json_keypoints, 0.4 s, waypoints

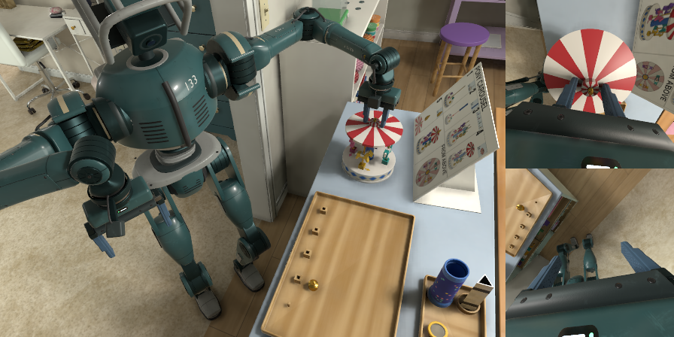R 365 -200 373, 0 0 -100, 0 -100 0, 110. L 267 565 200, 0 0 -100, 93 38 0, 44. Base. Camera 850 -165 940, -63 30 -72, 53 84 -11
{"right": {"points": [365.0, -200.4, 493.2, 365.0, -135.3, 373.2, 364.9, -265.3, 373.1]}, "left": {"points": [266.6, 565.0, 319.9, 296.9, 577.1, 200.0, 237.4, 552.7, 199.8]}, "base": [0.0, 0.0, 0.000]}

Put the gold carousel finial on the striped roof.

{"right": {"points": [365.1, -200.5, 493.3, 365.1, -135.5, 373.3, 365.0, -265.5, 373.3]}, "left": {"points": [268.8, 562.1, 332.0, 300.8, 574.2, 212.0, 238.0, 547.8, 212.0]}, "base": [-0.3, 0.0, 0.000]}
